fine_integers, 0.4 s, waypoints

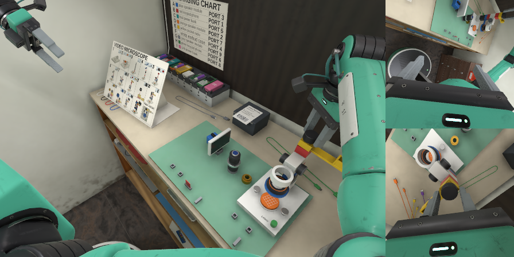R 608 -531 271, 0 5 -100, 81 58 3, 43. L 405 145 406, 13 -64 -76, -17 -77 62, 110. Camera 132 -470 651, 62 40 -68, 52 -85 -3
60794,-53122,27108,-14200,-27735,-677,4304,40508,14463,40606,24382,-1560,2358,11000

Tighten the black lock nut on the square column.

61062,-52778,27163,-1631,-31079,-328,2804,40491,14478,40626,24372,-1557,2360,11000
